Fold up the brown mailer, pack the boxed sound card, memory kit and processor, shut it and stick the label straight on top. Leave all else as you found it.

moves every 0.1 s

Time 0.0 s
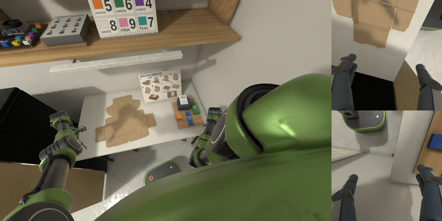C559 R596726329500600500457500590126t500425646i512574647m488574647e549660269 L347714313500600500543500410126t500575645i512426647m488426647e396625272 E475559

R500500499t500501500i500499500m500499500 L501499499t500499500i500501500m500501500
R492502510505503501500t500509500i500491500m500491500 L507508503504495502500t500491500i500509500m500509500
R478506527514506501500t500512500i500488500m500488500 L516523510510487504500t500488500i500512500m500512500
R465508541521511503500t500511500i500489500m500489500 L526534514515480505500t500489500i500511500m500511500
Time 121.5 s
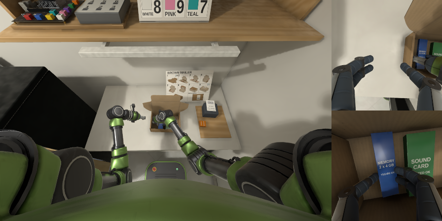C560 R491729347509599513599492493034t500474645i512524646m488526643e547657265 L450695343500595531600500498059t500539645i512463646m488463646e449660243 E500560

Rt500496500i500505500m500505501
Rt500494500i500509501m500508502
Rt500494500i500509501m500509503
Rt500496501i500508502m500509504
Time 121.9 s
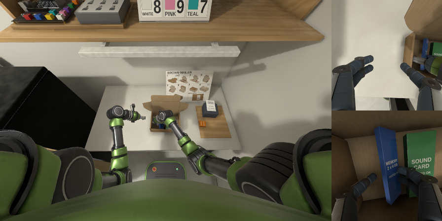C560 R491729347509599513599492493045t500469645i512531646m488532644e547657265 L450695343500595531600500498059t500539645i512463646m488463646e448660243 E500560

Ri500505501m500506503
R500498498i500501500
R501484497t500498501i500498500
R501468496i500497499m500500501
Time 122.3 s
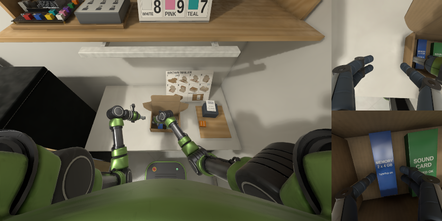C560 R492728346508599513600493493054t500467646i512536647m488539648e548657264 L450695343500595531600500498059t500539645i512463646m488463646e449660243 E500560

R501456496t500499500i500497500m500496499
R501452496m500494499
R500451497m500494499
R504454496
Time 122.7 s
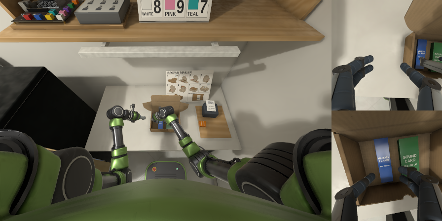C560 R491712345508599514600493493051t500466646i512533647m488535647e549658262 L450695343500595531600500498059t500539645i512463646m488463646e449660243 E500560

R522468494
R544484492
R559495489499500501500
R564498489
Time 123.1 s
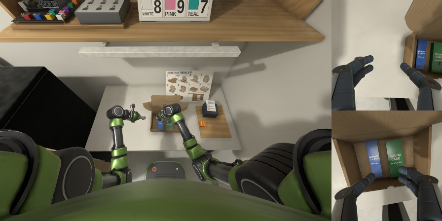C560 R504704343507599513600494493050t500466646i512533647m488533647e554659256 L450695343501595531600500498059t500539645i512463646m488463646e449660243 E500560

R565499489499500501500
R565499489498500501500
R564499489498500501500
R564499490498500501500
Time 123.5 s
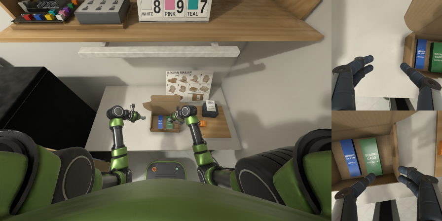C560 R526704339505599511600496493050t500466646i512533647m488533647e558660248 L450695343500595531600500498059t500539645i512463646m488463646e448660243 E500560

R564499491498500501500
R565499494498500501500
R565499499499500501500
R565500505499500501500
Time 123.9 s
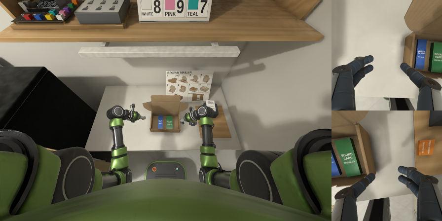C560 R549704337502599510600498494050t500466646i512533647m488533647e558660245 L450695343500595531600500498059t500539645i512463646m488463646e448660243 E500560

R564500511498500501500
R563500516
R562500520498500500500
R560503522
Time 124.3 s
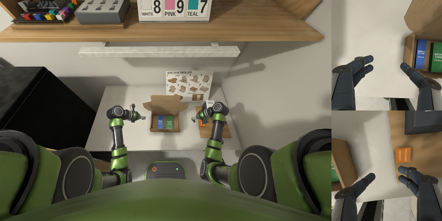C560 R571704342501600508600500494050t500466646i512533647m488533647e561659255 L450695343500595531600500498059t500539645i512463646m488463646e448660243 E500560

R552515519499500500500
R540526514
R524523508
R510512503
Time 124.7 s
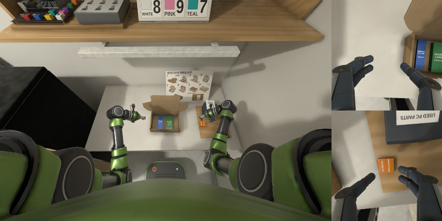C560 R586711347500600507600501494050t500466646i512533647m488533647e567658264 L450695342500595531600500498059t500539645i512463646m488463646e448660243 E500560

R502503500
hold
hold
hold
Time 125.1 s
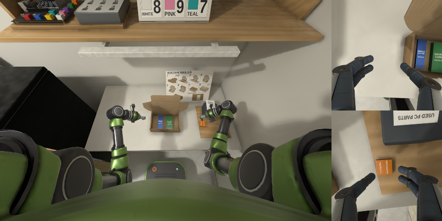C560 R587712348501600507600500494050t500466646i512533647m488533647e567657265 L450695343500595531600500498059t500539645i512463646m488463646e448660243 E500560

hold
hold
R499499500
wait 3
R497512498500501500500t500496500i500504500m500504500
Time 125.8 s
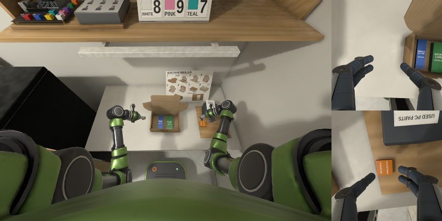C560 R587712348501600507600500494051t500466646i512533647m488533647e567657265 L450695343500595531600500498059t500539645i512463646m488463646e448660243 E500560

R495525497500502500500t500492500i500508500m500508500
R494535496
R495536497
R497532498501501500500
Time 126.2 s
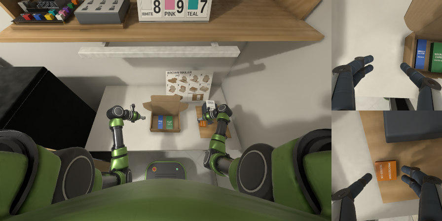C560 R585724347501600506600500492065t500458646i512540647m488540647e567658264 L450695343500595531600500498059t500539645i512463646m488463646e448660243 E500560

R499525499
R500515499
hold
hold
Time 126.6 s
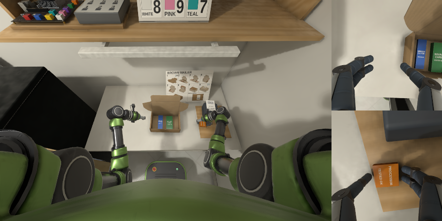C560 R585729347501600507600500491066t500458646i512541647m488541647e567658264 L450695343500595531600500498059t500539645i512463646m488463646e448660243 E500560

hold
Rt500508500i500492500m500492500
Rt500512500i500488500m500488500
Rt500512500i500488500m500488500
Rt500512500i500488500m500488500
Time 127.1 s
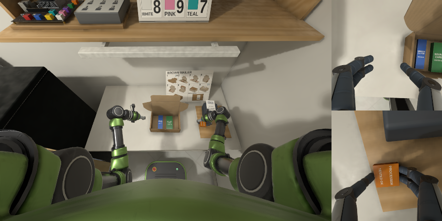C560 R585729347501600507600500491051t500466646i512533647m488534647e567658264 L450695343500595531600500498059t500539645i512463646m488463646e448660243 E500560

Rt500503499i500498499m500498499
Rt500508498i500494498m500495499
Rt500513496i500490497m500491498
Rt500514496i500488497m500489498
R499495499t500514497
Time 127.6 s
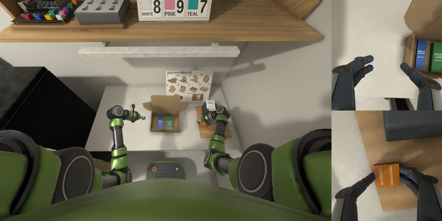C560 R585729347501600507600500491049t500468645i512533647m488534647e567658264 L450695343500595531600500498059t500539645i512463646m488463646e448660243 E500560

R499486499i500487498m500488498
R500470499
R500453499
R492444496
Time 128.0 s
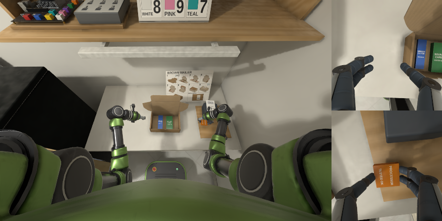C560 R585717347501600507600500491049t500467645i512533647m488533647e566658263 L450695343500595531600500498059t500539645i512463646m488463646e448660243 E500560

R479445492
R463458486499499500500
R450475481499498500500
R442488479
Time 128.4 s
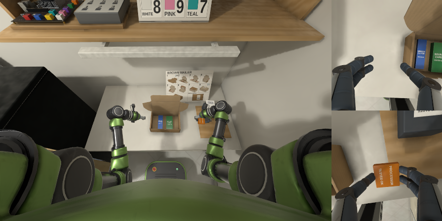C560 R574705343501600507600499492049t500467645i512533647m488533647e562659257 L450695343500595531600500498059t500539645i512463646m488463646e448660243 E500560

R438496479500498501500
R437499483500498501500
R436501489500497501500
R435502497
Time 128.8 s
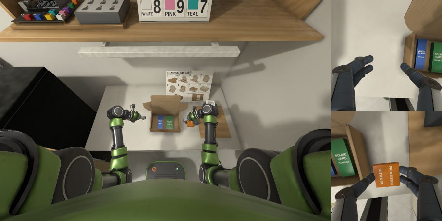C560 R549704338501600507600499495049t500467645i512533647m488533647e559660248 L450695343500595531600500498059t500539645i512463646m488463646e448660243 E500560

R435504503500498501500
R435504508501498501500
R436504511501498501500
R436504512
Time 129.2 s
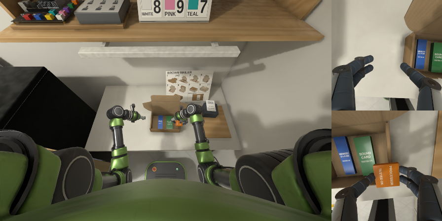C560 R529705340501600507600499497049t500467645i512533647m488533647e558660250 L450695343500595531600500498059t500539645i512463646m488463646e448660243 E500560

R436504513500499501500
R447503511
R468501507
hold
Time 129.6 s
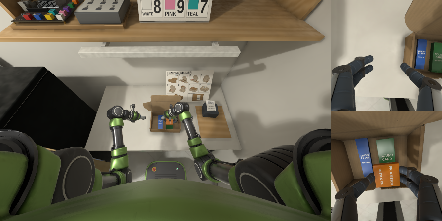C560 R510707344501600506600499498049t500467645i512533647m488533647e555659258 L450695343500595531600500498059t500539645i512463646m488463646e449660243 E500560

hold
hold
hold
hold
hold
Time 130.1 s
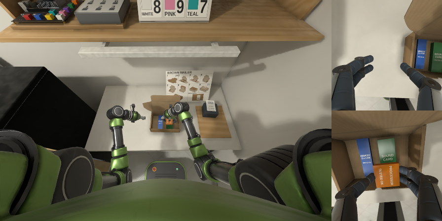C560 R510707344500600507600500498049t500467645i512533647m488533647e554659258 L450695343500595531600500498059t500539645i512463646m488463646e448660243 E500560

R501500499
hold
hold
R499508504500501500500
R498518508500503500500
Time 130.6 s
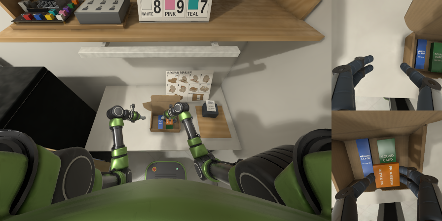C560 R510708345500600507600500498049t500467645i512533647m488533647e554659258 L450695343500595531600500498059t500539645i512463646m488463646e448660243 E500560

R498526508
R499529504
R500529500
R501527498501500500500
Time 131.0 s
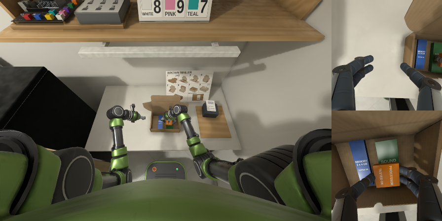C560 R510717346500600506600500496049t500467645i512533647m488533647e554659260 L450695343500595531600500498059t500539645i512463646m488463646e449660243 E500560

R501524498
R500520499
R500513500
hold
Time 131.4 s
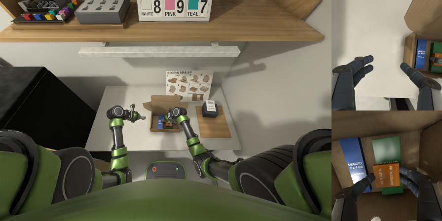C560 R510725346500600507600500496049t500467645i512533647m488533647e554659260 L450695343500595531600500498059t500539645i512463646m488463646e448660243 E500560

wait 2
R501499498t500507499i500494499m500494499
Rt500501500i500500501m500500501
R500499499t500499500i500502500m500502500
R500497499t500498500i500503500m500503500
R500487498t500496500i500504500m500504500
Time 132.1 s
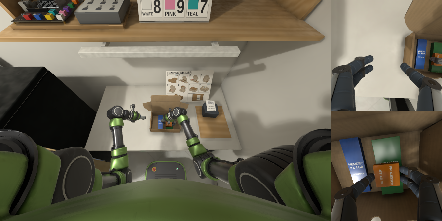C560 R510725346500600507600500496053t500465645i512535647m488535647e554659260 L450695343500595531600500498059t500539645i512463646m488463646e449660243 E500560

R500474497t500491500i500507500m500507500
R500466497t500487500i500511500m500511500
R500464496501499499500
R497467495504493494500i500506499
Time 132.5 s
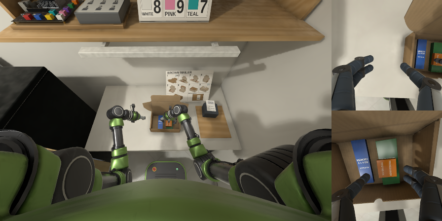C560 R510715346500600508600500496074t500454646i512545647m488545647e554659258 L450695343500595531600500498059t500539645i512463646m488463646e448660243 E500560

R493471494509486489500
R491474493512482485500
R490475492513480484500
R490474493513480484500
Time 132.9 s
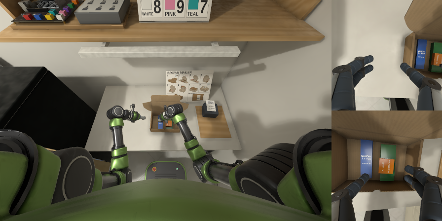C560 R507704344515596524597481517079t500452646i512547647m488547647e553659256 L450695343500595531600500498059t500539645i512463646m488463646e449660243 E500560

R491474494514480484500
R493474495514480484500
R495474496514480484500
R498474498513480484500
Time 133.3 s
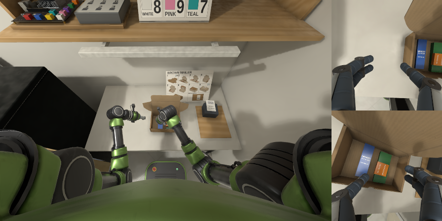C560 R504695343524586545584458534079t500452646i512547646m488547647e553659254 L450695343500595531600500498059t500539645i512463646m488463646e449660243 E500560

R500474499513480484500
R501474500513480484500
R502475501514480484500
R504475503514480484500
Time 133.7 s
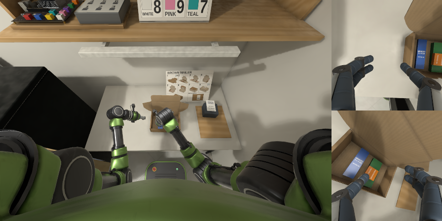C560 R505685344526572564564437544079t500452646i512547646m488547647e553660252 L450695343500595531600500498059t500539645i512463646m488463646e449660243 E500560

R506475504514480484500
R507475504514480483500
R508476505513480483500
R508476506514480484500
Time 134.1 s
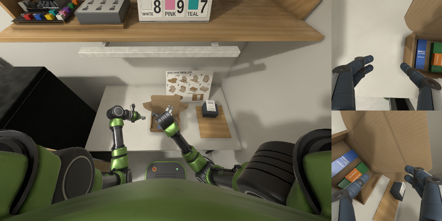C560 R507676346521555581538419545079t500452646i512547646m488547647e556660249 L450695343500595531600500498059t500539645i512463646m488463646e449660243 E500560

R508477507514480484500
R509478509514480484500
R508478512513480484500
R508482522512483486500
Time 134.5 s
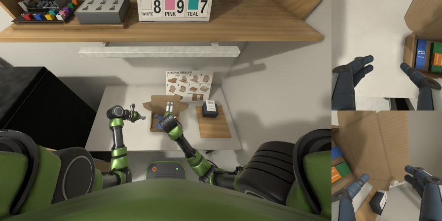C560 R509668351508538592511408537079t500452646i512547646m488547647e560660244 L450695343500595531600500498059t500539645i512463646m488463646e448660243 E500560

R506487529509487490500
R504493524506493494500
hold
hold
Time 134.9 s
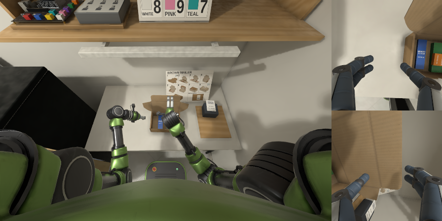C560 R510666358502531595501405531079t500452646i512547646m488547647e558660245 L450695343500595531600500498059t500539645i512463646m488463646e448660243 E500560

hold
hold
hold
hold
R500500499
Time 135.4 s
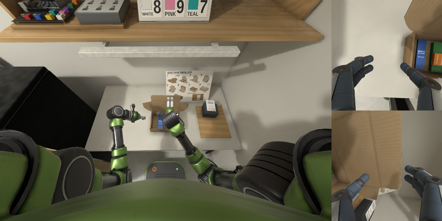C560 R510665358502531595501405531079t500452646i512547646m488547647e558660246 L450695343500595531600500498059t500539645i512463646m488463646e448660243 E500560

hold
hold
R500499498
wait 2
R501499514 Lt500504500i500495500m500495500
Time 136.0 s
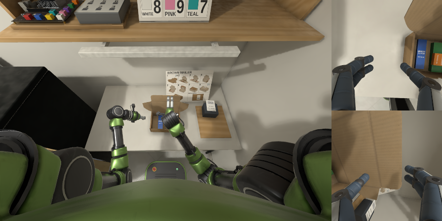C560 R510665358503531595501405531079t500452646i512547646m488547647e559660245 L450695343500595531600500498059t500539645i512463646m488463646e448660243 E500560

R501501526 Lt500510500i500490500m500490500
R501509528502500500500 Lt500509500
R501518519506500500500
R501522506512500500500 Li500497500
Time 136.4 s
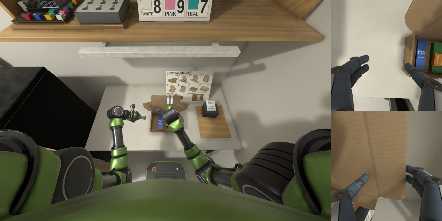C560 R510668366503528596501404528079t500452646i512548646m488548647e556660249 L450695343500595531600500498077t500548645i512454647m488454646e449660243 E500560

R502520495518500499500
R501517489522500499500
R501515487524500499500
R501515488524500500500t500501500i500497501m500498500
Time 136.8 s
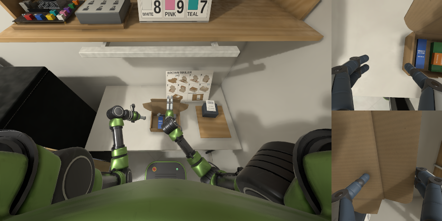C560 R510673365503501600500400501084t500452645i512554646m488554646e561660243 L450695343500595531600500498078t500549645i512453647m488453646e449660244 E500560

R501515489524499500500t500506500i500492501m500493501
R501518489524499499500t500511500i500487501m500488501
R501521488523499499500t500513499i500484501m500485501
R501529487t500508500i500486501m500487501
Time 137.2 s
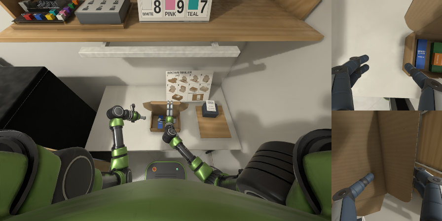C560 R511678361503474596499404474068t500464645i512549647m488549647e565659239 L450695343500595531600500498078t500549645i512453647m488453646e449660244 E500560

R500535487505499500500t500489500i500496500m500496500
R500539489495500501500
R501540492488500501500
R501538497482500501500
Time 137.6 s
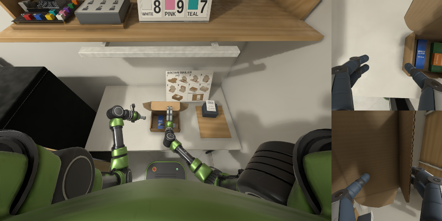C560 R510692358502480598500402480081t500452645i512551646m488551646e565660239 L450695343500595531600500498078t500549645i512453647m488453646e448660243 E500560

R501535501479500500500m500496500
R501523502484500500500i500495500m500495500
R501510500m500494500
R500493489496500500500i500493501m500493500
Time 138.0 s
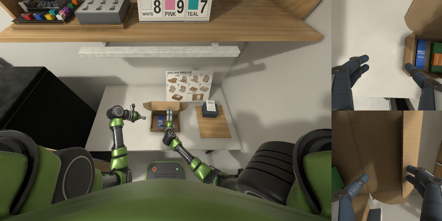C560 R510699358502496600500400496082t500451645i512550646m488550646e564660240 L450695343500595531600500498078t500549645i512453647m488453646e448660243 E500560

R500479478497500500500i500493501
R500472467495500500500i500494501m500494501
R501472462493500502500
R506479461493501507500
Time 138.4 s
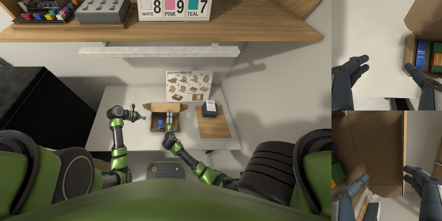C560 R510691347502503600501400503077t500451645i512545647m488545647e570658234 L450695343500595531600500498078t500549645i512453647m488453646e448660243 E500560

R512487464493503514500
R519493473492505521500i500501500m500499500
R522496483491506526500i500503499m500503499
R524498493491506528500
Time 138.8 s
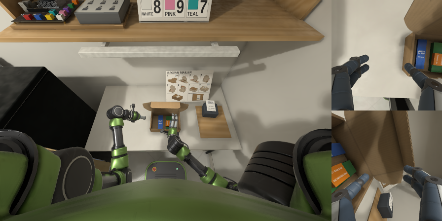C560 R517689339506514599527404512077t500451645i512546647m488545647e579656226 L450695343500595531600500498078t500549645i512453647m488453646e448660243 E500560

R525499500491506529500m500503500 L501499499501500500500
R525500505491506529500 L507498502507502499500
R525501507490506529500i500501500 L515496504513504498500
R524500509490506529500 L520494506518505498500
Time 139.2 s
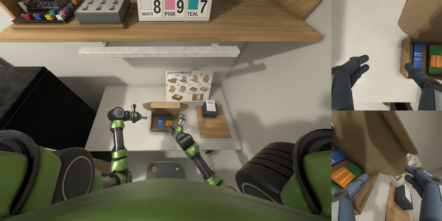C560 R526690340506529596559422520079t500451645i512547646m488547647e576653217 L453694344503592540600499495078t500549645i512453647m488453646e449660241 E500560

R524500509490506529500 L521494506520505498500
R524500510491506529500 L520494507520505497500
R523501511491506529500 L519495508520505497500
R522501513491506529500 L517495511520505497500
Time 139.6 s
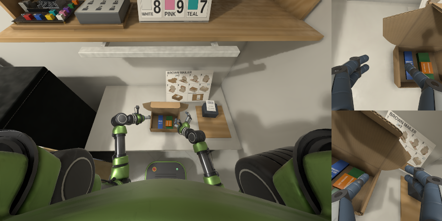C560 R534690344500541591584450522079t500451645i512547646m488547647e566654213 L460692348508580560599498489078t500549645i512453647m488453646e450659233 E500560

R520501515490506529500 L515496514520505498500
R518500518490506529500 L512498517520505498500
R514499523491506528500 L508499520520505498500
R510499530492506525500 L504500524518505497500
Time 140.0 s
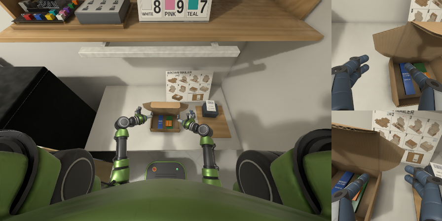C560 R540691351491550586597485519079t500451645i512547646m488547647e557656219 L464691355514563577598499482078t500549645i512453647m488453646e450658230 E500560

R506499534493504520500 L501500527516504498500
R503499526496503512500 L500500520
R501500513498501506500 L500500510505501499500
hold
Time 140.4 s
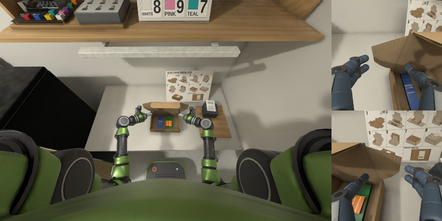C560 R541691359486553584599500516079t500451645i512547646m488547647e556658229 L465691361518554583598500479078t500549645i512453647m488453646e450659233 E500560

hold
hold
hold
hold
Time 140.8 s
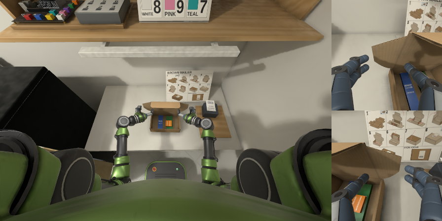C560 R541691359486553584599500517079t500451645i512547646m488547647e556659230 L465691361518553583598499479078t500549645i512453647m488453646e450659233 E500560

hold
R499500500
hold
hold
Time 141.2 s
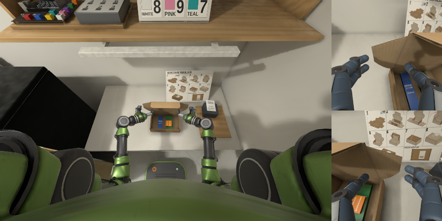C560 R541691359486553584599500517079t500451645i512547646m488547647e556659230 L465691361518553583598499479078t500549645i512453647m488453646e450659233 E500560

hold
hold
R503500508500496499500t500505500i500495500m500496500 L498500508500504501500t500496500i500504500m500505500
R504500516500491499500t500506500m500495500 L496500516500509501500t500495500i500505500
R504499521500489499500i500494500 L496500521501510501500t500495500i500505500m500505500
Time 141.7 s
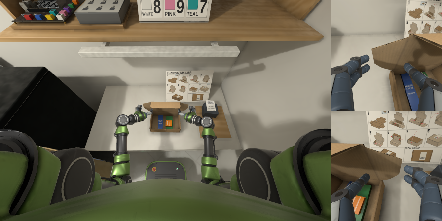C560 R541691361484553583598500519075t500454645i512545646m488546647e557659234 L464691363520553582597500477075t500547645i512454647m488455646e449660238 E500560

R500499519500491499500t500505500i500495500m500495500 L500500519500509501500t500495500i500505500m500505500
R494499511500497500500t500505500i500495500m500495500 L507499510500503500500t500495500i500505500m500505500
R488499502500504500500t500505500i500495500m500495500 L513499501500496500500t500495500i500505500m500505500
R485499493500514500500t500505500i500495500m500495500 L515499492500486500500t500495500i500505500m500505500
